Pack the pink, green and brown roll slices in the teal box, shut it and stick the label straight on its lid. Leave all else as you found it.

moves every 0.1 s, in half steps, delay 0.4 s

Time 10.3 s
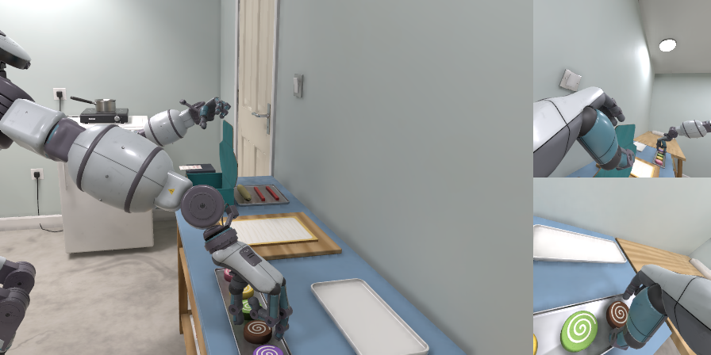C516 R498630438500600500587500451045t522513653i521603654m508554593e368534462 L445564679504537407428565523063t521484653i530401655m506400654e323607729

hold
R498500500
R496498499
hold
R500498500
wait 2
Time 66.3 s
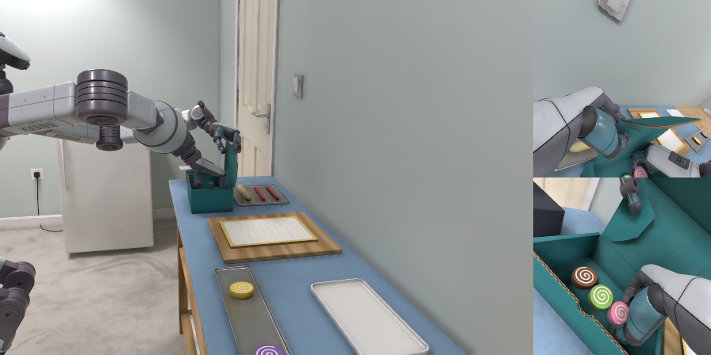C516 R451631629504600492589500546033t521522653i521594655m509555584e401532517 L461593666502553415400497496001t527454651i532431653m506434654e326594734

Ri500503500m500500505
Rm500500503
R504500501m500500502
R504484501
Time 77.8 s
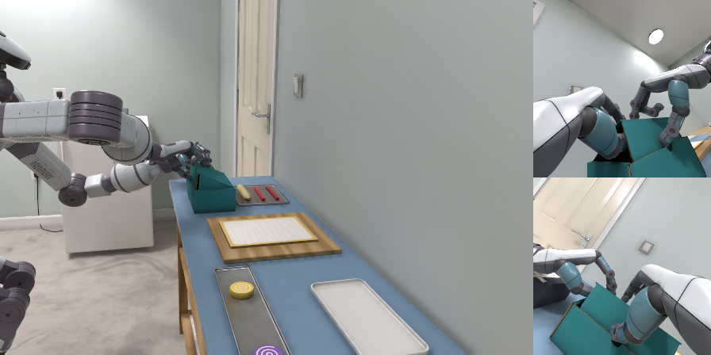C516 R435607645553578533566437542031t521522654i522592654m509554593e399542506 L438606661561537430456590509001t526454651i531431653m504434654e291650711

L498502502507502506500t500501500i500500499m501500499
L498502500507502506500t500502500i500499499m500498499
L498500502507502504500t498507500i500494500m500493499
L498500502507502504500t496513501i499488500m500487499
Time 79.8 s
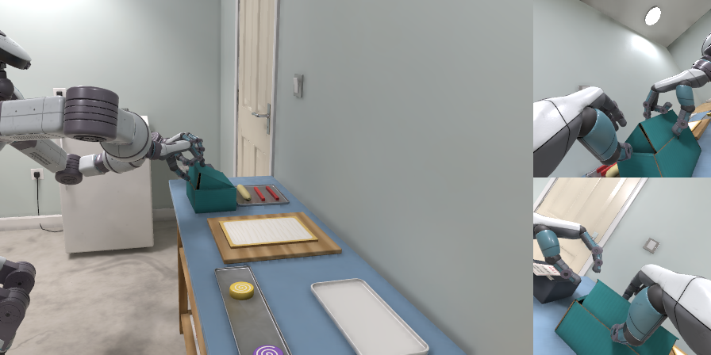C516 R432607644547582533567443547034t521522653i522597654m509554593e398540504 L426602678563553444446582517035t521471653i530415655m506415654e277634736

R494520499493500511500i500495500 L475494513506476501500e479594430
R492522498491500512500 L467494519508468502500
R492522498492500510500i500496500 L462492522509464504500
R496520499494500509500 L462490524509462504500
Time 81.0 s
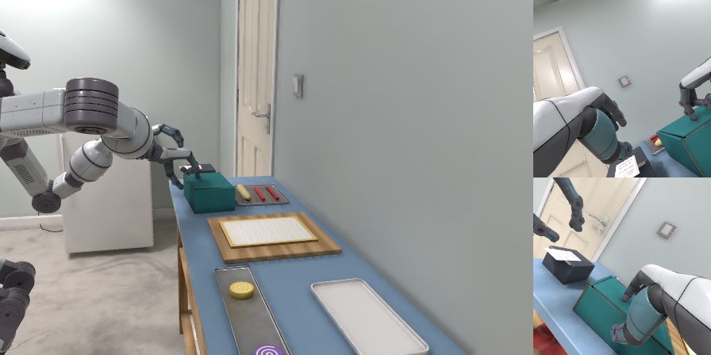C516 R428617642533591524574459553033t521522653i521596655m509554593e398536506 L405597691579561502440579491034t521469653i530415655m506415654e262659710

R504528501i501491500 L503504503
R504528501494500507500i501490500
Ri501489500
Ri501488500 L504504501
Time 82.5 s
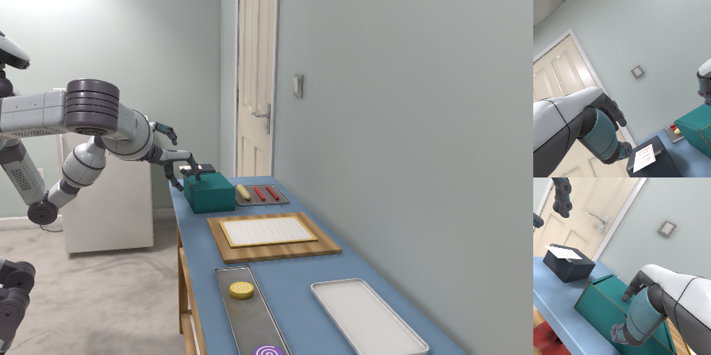C516 R428618642534591524574459553034t521521653i521597655m509554593e398536507 L399596696576562522441579483034t521469653i530415655m506415654e265666695

hold
R500518500494496509500 L506524501501498494500t500496500i500504500m500503500
R496500499494494509500i502483498 L507564504506498483500t500495500i500505500m500504500
R495480497494490507500 L508592502507500477500t500495500i500505500m500504500
R495462493494486507500i502485498e482464480 L505592503508500475500t500497499m500501500
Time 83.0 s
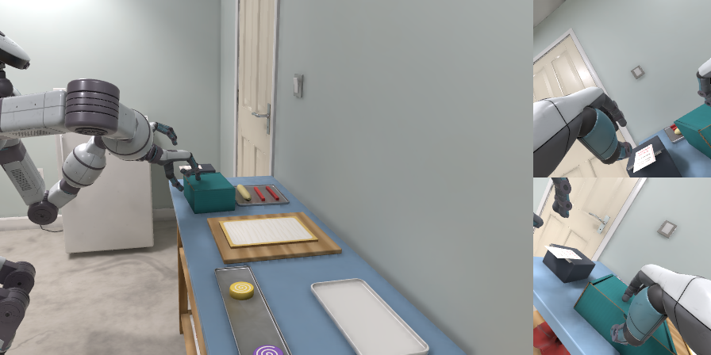C516 R428618642534591524574458553034t521521653i521597655m509554593e398536507 L399596696576562522441579483034t521469653i530415655m506415654e265666695

R503446486492482506500i500499500e474448470 L512572503506500481500t501488497i500508498m500504499
R514438476488476510500i498511501e465426465 L523548505t500499500i500501500m500502500
R524446475486470509500i498514501 L533524509t500496499i500504499m500502500
R533466481485466505500 L533508509t499505502i500496501m500500501
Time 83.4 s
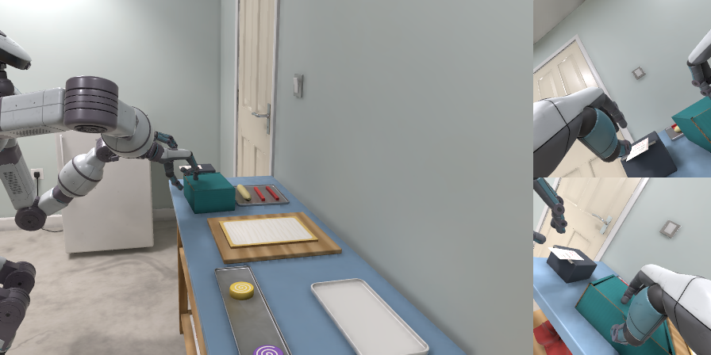C516 R428616642530592524573461557028t521521653i523584654m509554593e397534505 L400606696581553524449585485025t522465653i530420655m506418654e253671685

R538486486484464498500 L531504509
R541494489484464496500 L529502509
R535496491489472495500e483430539 L523500507t500501500
R517496496
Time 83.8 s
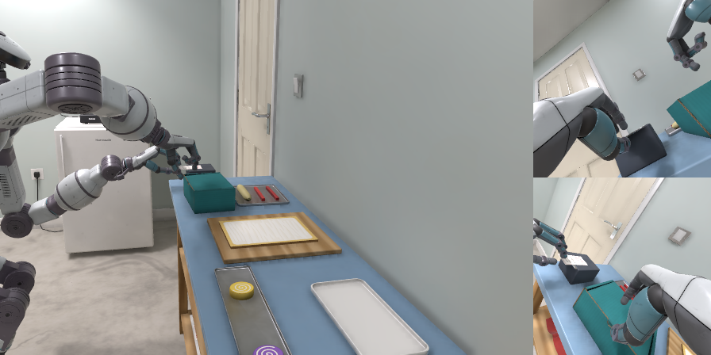C516 R430604637522595521563470571030t521522653i522590654m509554593e391520498 L405617698585545526457589487017t522460652i530424654m506421654e249673676

hold
R500502498
hold
hold
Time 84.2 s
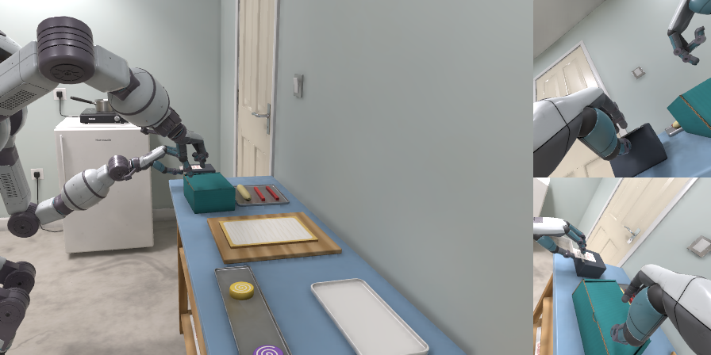C516 R438602635519597517543477587032t521521653i522594654m509554593e386504504 L411617700585546526456589487021t521463654i530421655m506421655e255673677

hold
R498500500 L498498500
L496496499
hold
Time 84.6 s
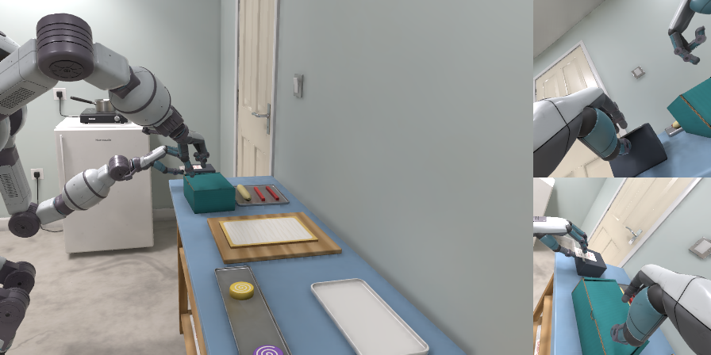C516 R438602634519597516542477588032t521521653i522594654m509554593e386503505 L411617699585546526456589487021t521463653i530421655m506421655e255673677

hold
hold
Rt500504500i500498500 Lt500496500i500503500m500504500
Rt500507500i500495501 Lt500495500i500505500m500505500
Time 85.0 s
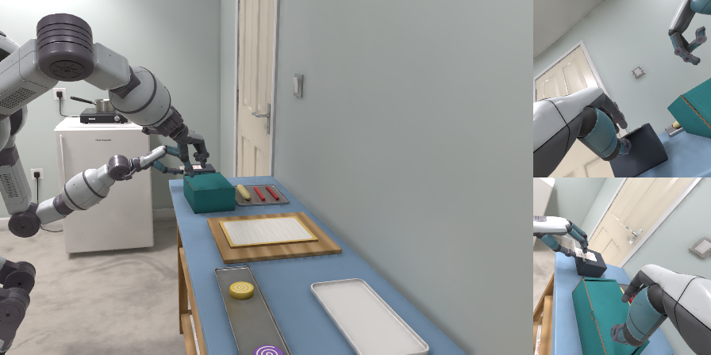C516 R438602634519597516542477588032t521521653i522594654m509554593e386503505 L411617699585546526456589487021t521463653i530421655m506421655e255673677

Rt500510500i501491501 Lt500495500i500505500m500506500
Rt500511500i501490500 Lt500495500i500505500m500506500
Rt500510500i501489500 Lt500495500i500505500m500506500
Rt500509500i501489500 Lt500495500i500505500m500506500
Rt500499500i500498500 Lt500495500i500506500m500506500
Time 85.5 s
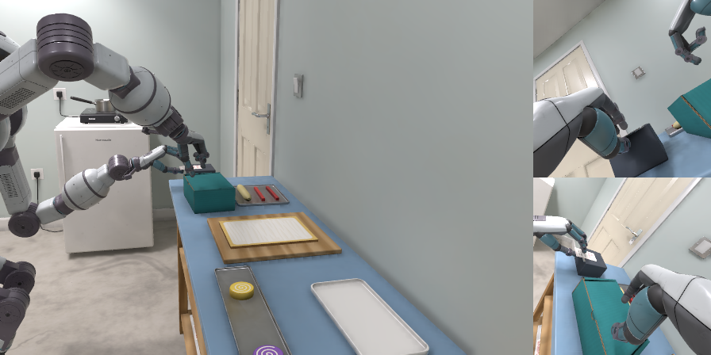C516 R438602634519597516542477588026t521526653i522591655m509554593e386503505 L411617699585546526456589487014t521459653i530424655m506425655e255673677

Rt500504499i501495499m500500498 Lt500495500i500506500
Rt500501500i500497500m499500500 Lt500499499i500502499m500501499
Rt500503500 Lt500496498i500502498m500502498
Rt500502501m500500501 Lt501493497i500503498m500503498
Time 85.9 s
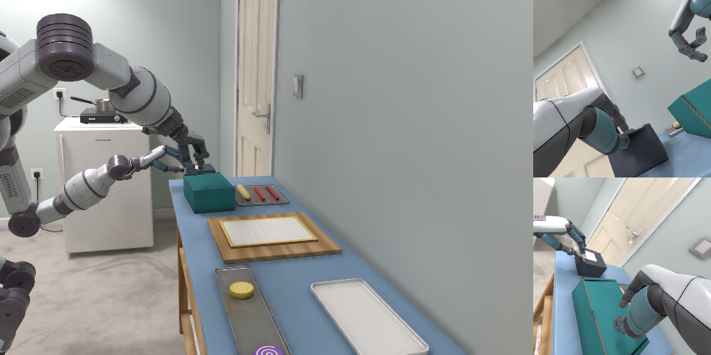C516 R438602634519597516542477588008t521538653i523578655m509554593e386503505 L411617699585546526456589487002t521454653i530430655m506432655e255673677

Rt500502500i500498499 Lt501491497i500505498m500504498
Rt500506499i501494498m500500497
Rt500501500i500501500m500501500
R502500500498496500500m500500501 Lm501505498
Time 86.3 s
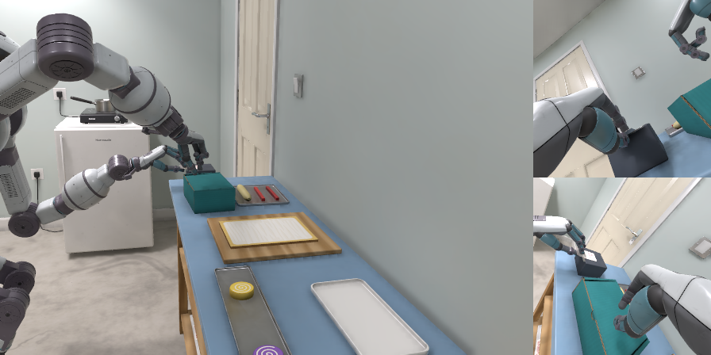C516 R438602634519597516542477588005t522539653i524575655m508554593e386503505 L411617699585546526456589487000t521452653i530433654m506433655e255673677

R506500499496492499500e496478520 L500496500
R511500498496490499500 L500492502
R513500495496488499500e487452540 L500490500m500504498
R517498496495488497500e490462535 L498490500
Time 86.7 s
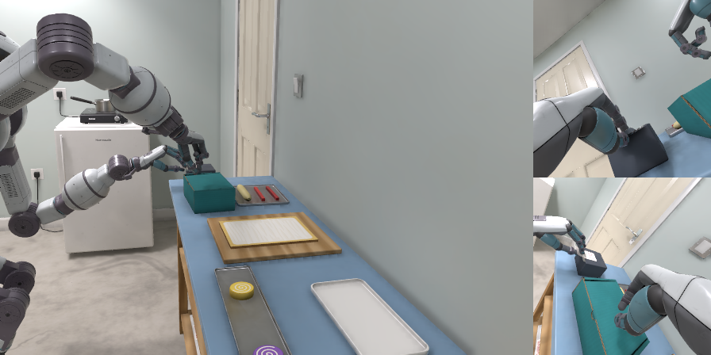C516 R438602634519597516542477588000t522543653i524573654m508554592e386503505 L411617699585546526456589487000t521451653i530433654m506433655e255673677

R517498498495490497500e500494510 L498490500
R519500496495486497500e518546473 L500486500
R524500493493480496500e531592445 L504480501
R529500488491476496500 L504478499
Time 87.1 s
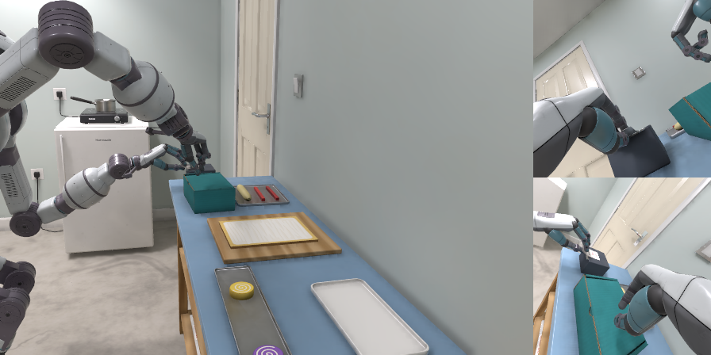C516 R441602633519597515534479592003t522542653i524575655m509554593e384496511 L411615700585546526456589487000t522451652i530434654m506434654e255673678

R533502489489472495500 L504470501
R537498490487468495500 L503454503
R539498490485466495500 L504448501
R541498489485464493500 L507448497
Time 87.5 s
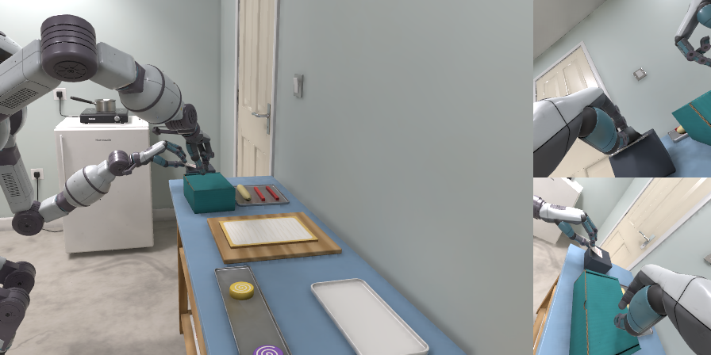C516 R445602632520597512522484596003t522542653i524575655m509554593e387504507 L411612700585546526456589487000t522450652i530434654m506434654e257672680

R543500489485464493500 L511456486
R543500489485466495500 L517466469498498498500
R530500492489474495500 L526480448e543500475
R513500495 L534492432498498500500e538492496
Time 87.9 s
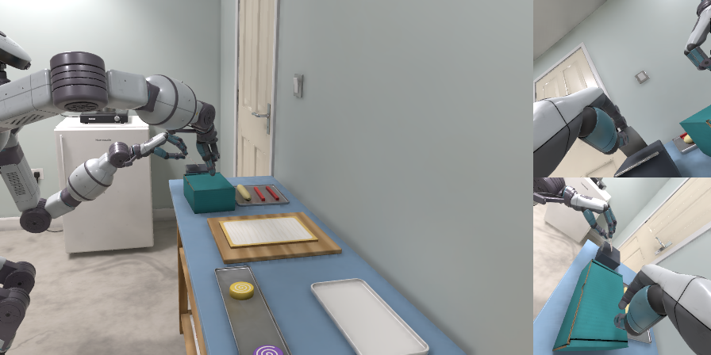C516 R453602630521597507498493600003t522542653i524575655m509554593e393522503 L412602700585546526456589487000t522450652i530434654m506434654e263671684

L536498422498496500500e539488507
L537500418e543486510
R500500500500500500500 L539502417498498500500e546484514
L541504417496498499500e551484503
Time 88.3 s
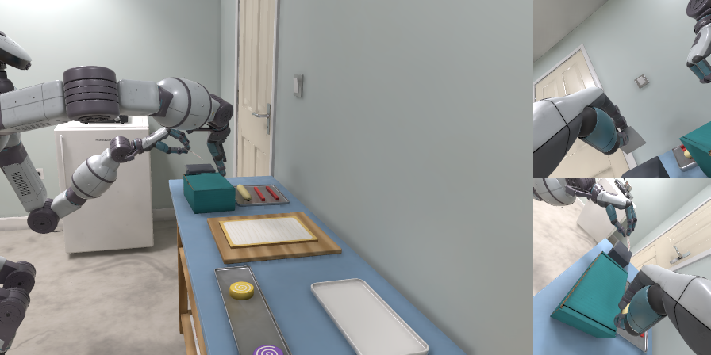C516 R461602628524597504476502597003t522542653i524575655m509554593e397529508 L417596692585545526457589486000t522450652i530434654m506434654e272670682

L539502417496498499500e554482504
L540502415498498500500e560474518
R500500500 L539502417498498500500e567464529
L539502417498498500500e573458531
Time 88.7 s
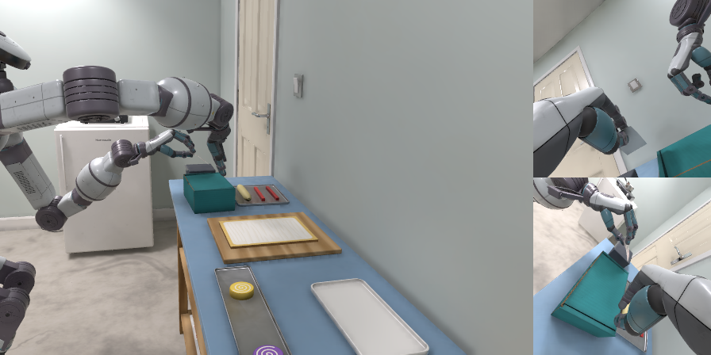C516 R461602628524597503476502597003t522542653i524575655m509554593e397529508 L425596674585545528458589483000t522450652i530434654m506434654e281667683

L539504417498496500500e576458519
L539504419e568472480
L530502439498498500500e543490463
L513498470
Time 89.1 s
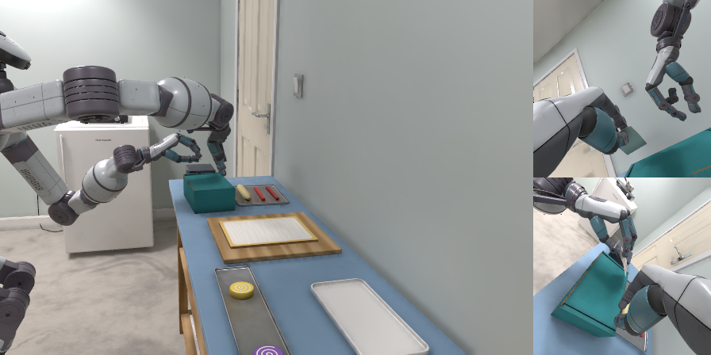C516 R461602628524597503476503597003t522542653i524575655m509554593e397529508 L433597656584545529459589480000t522450652i530434654m506434654e294662685

hold
hold
hold
hold
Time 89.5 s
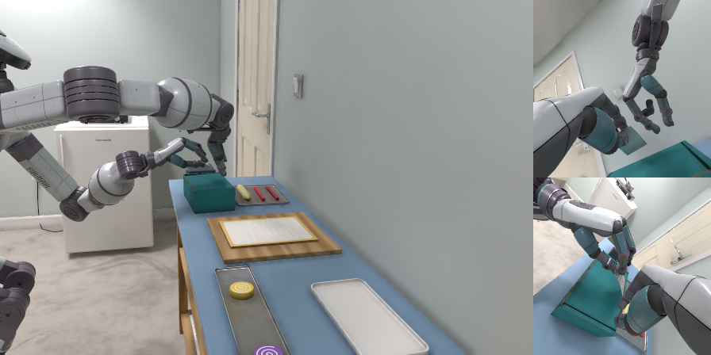C516 R461602627524597503476502597003t522542653i524575655m509554593e397529508 L441598641584545531460589478000t522450652i530434654m506434654e307656683

hold
R502500498 L500502498
hold
R500500498
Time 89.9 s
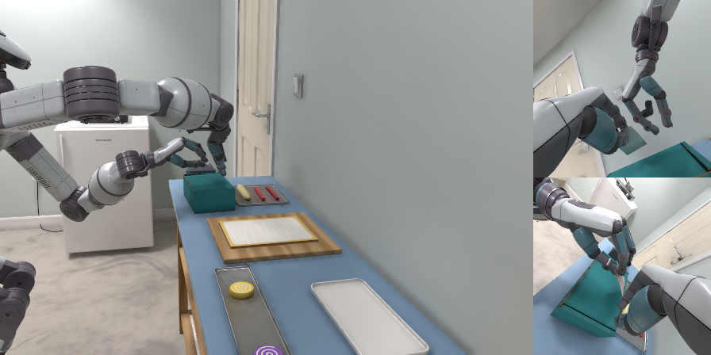C516 R461602628524597503476502597003t522542653i524575655m509554593e397529508 L440597641584545531460589478000t522450652i530434654m506434654e308656682

hold
hold
R487504530 L499514504505506503500
R474510560 L497530505511508505500
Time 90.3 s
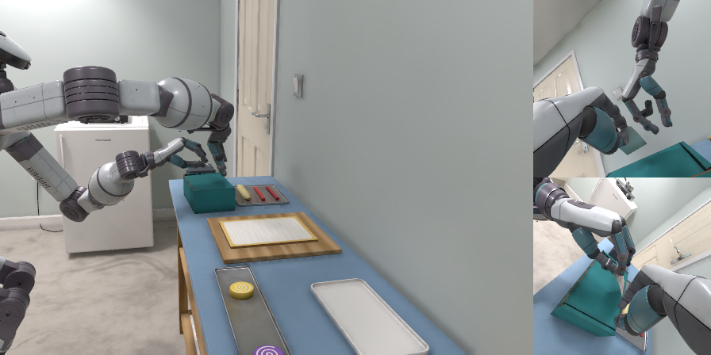C516 R461602627524597504476502597003t522542653i524575655m509554593e397529508 L440598641584545531460589478000t522450652i530434654m506434654e308657682

R467514575 L497532505509506504500
R468514569 L499528504504504501500
R474516554 L498524498
R481518541 L495524497e487506505
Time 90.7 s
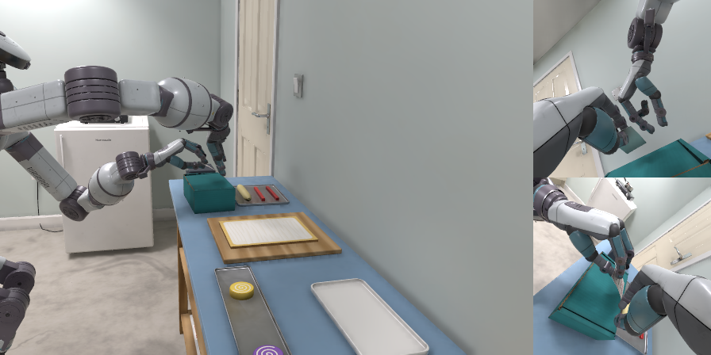C516 R459602631524597504476502597003t522542653i524575655m509554593e398528509 L440600641584546530458589482000t522450652i530434654m506434654e307656684

R488520528 L495522497
R495524515 L494522499
R499526504
R500526500 L500504498
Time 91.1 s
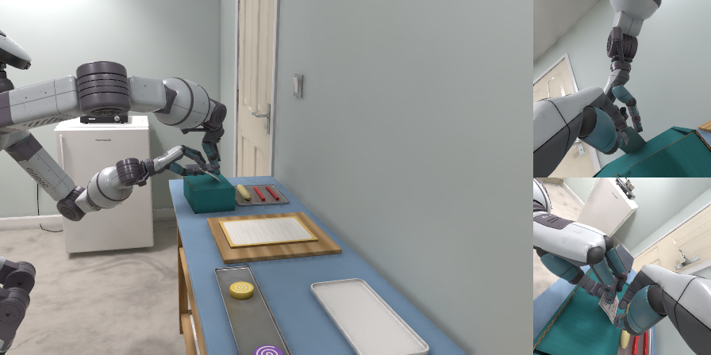C516 R453606645524597503476503597003t522542653i524575655m509554593e400526519 L440606641584545529457589485000t522450652i530434654m506434654e303658687

R500526500
R500524500 L500500500
R500524498
R501524496
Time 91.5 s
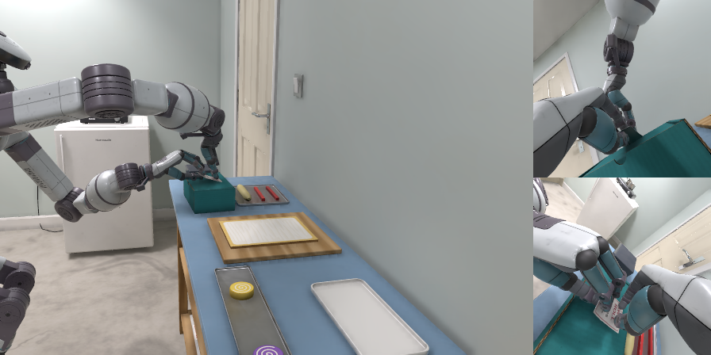C516 R452611648524597503476503597003t522542653i524575655m509554593e401528523 L439609641584545529457589485000t522450652i530434654m506434654e300659687

hold
Ri500503502
Ri499504502 Lt500495499i499503499
Lt500498500i500501500m500501500
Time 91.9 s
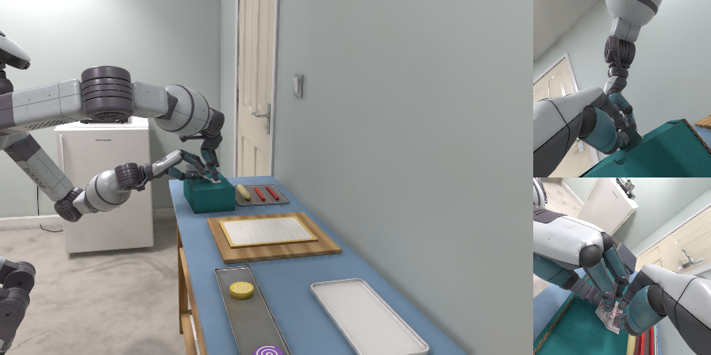C516 R452612648525597505476501597002t522541653i524573654m509554593e402529523 L439609641584545529457589485000t522450652i530434654m506434654e300659687

Ri499505502 Lt500501500i500499500m500499500
Ri499506501
Ri499506501 Li500499500m500499500
Lt500501500i500498500m500498500
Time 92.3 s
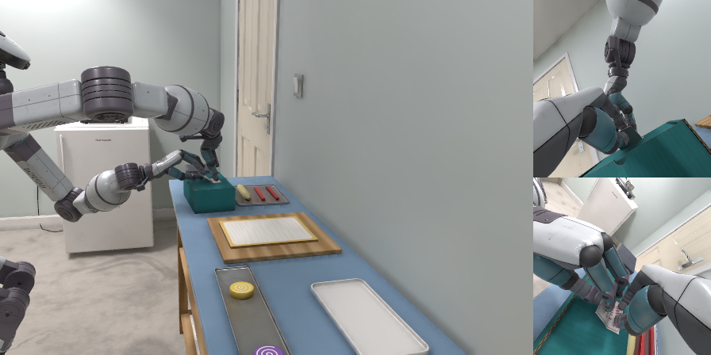C516 R452612648524597505476501597002t522541653i524572655m509554593e402530522 L439609641584545529457589485000t522451653i530433654m506434654e300659687

Ri499506502 Lt500503500i500496500m500496500
Ri499507502 Lt500507500i500494500m500492500
Lt500508500
Lt500507500i500496501
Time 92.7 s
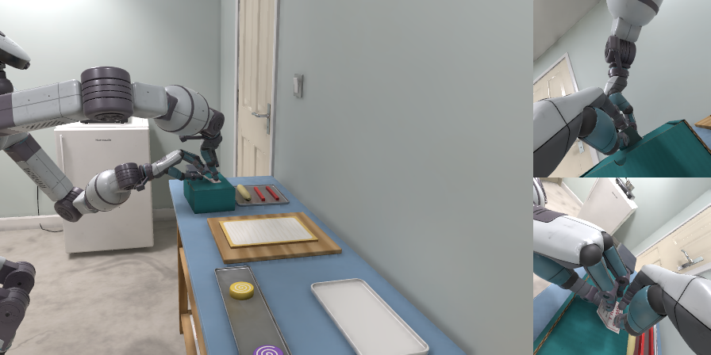C516 R452612648524597505476501597002t522541653i524573654m509554593e402530522 L438609641584545529457589485000t521452653i530432654m506433654e300659687

Ri499508502 L502502500500500502500t500505500
L500502500499500506500
L498500500496500509500
L494498499495500511500
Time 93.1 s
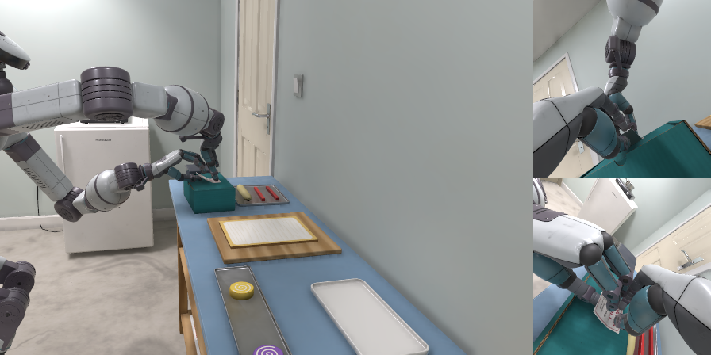C516 R452612648524597505476501597002t522541653i524573655m509554593e402530522 L438609641584545529457589485013t521460653i530427654m506426654e300659687

Ri499509502 L491498496495500511500t500499500
L485498493498500510500
Ri499510502 L480498489498500508500t501498500
L476498488496500507500t501497500e500500500
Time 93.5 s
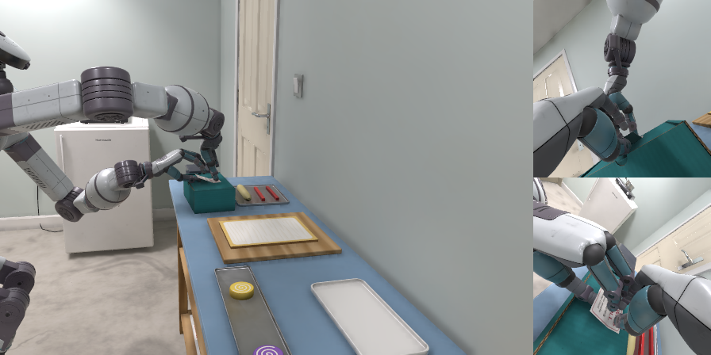C516 R452612648524597505476501597002t522541653i524573655m509554593e402530522 L438609641582549528453587484018t521464653i530425655m506425654e301659687

L479498491496500507500t501497500e500498500
Ri499509501 L492500498499500506500t500497500
hold
L503504503t500499500
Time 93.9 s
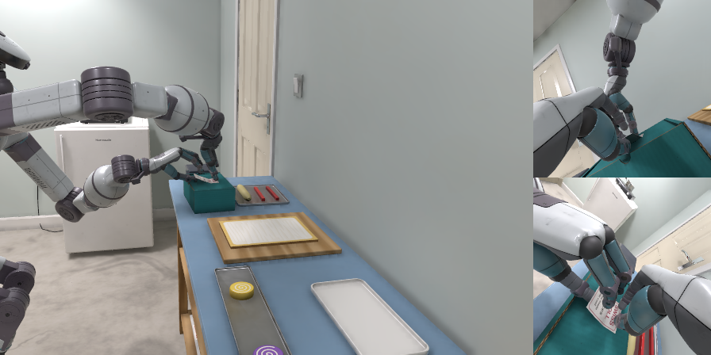C516 R452612648524597505476501597003t522541653i524574655m509554593e402530522 L435609640579555527448584482017t521462653i530425655m506425654e302659686

Ri499508502
hold
hold
L503504503
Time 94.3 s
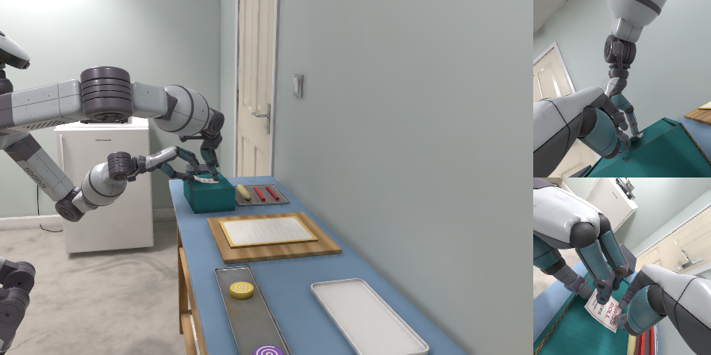C516 R452612648524597505476501597003t522541653i524575654m509554593e402530522 L432608639578557527446582481014t522459653i530425655m506425654e302658686

L505506503
Ri499507502
hold
hold
